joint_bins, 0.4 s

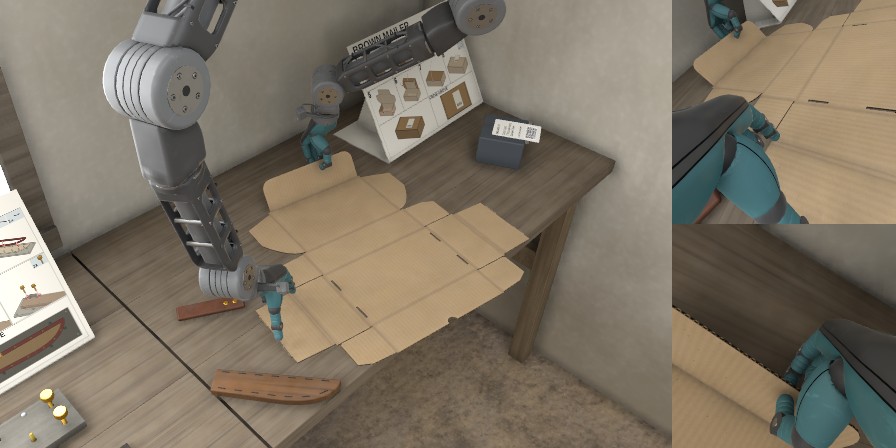R joints 16 2 -69 55 10 -56 56, 294 30 36, -47 -6 -88, 87 11 -48, 0, tips 17 37 105, 20 51 104, 6 50 68, -10 43 56. L joints -40 45 -46 70 16 28 9, -63 295 32, -14 -19 -97, -79 61 0, 72, tips 15 13 123, 16 -105 124, 6 -43 74, -10 -40 66. Torso joints 693. Base. Camera -852 626 966, 67 -37 -65, -48 -88 1

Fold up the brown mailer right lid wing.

128 128 128 128 128 128 128 0 128 128 128 128 128 128 128 128 128 128 128 128 145 116 114 92 119 146 139 191 128 128 128 128 128 128 128 128 128 128 128 128 128 128 128 128
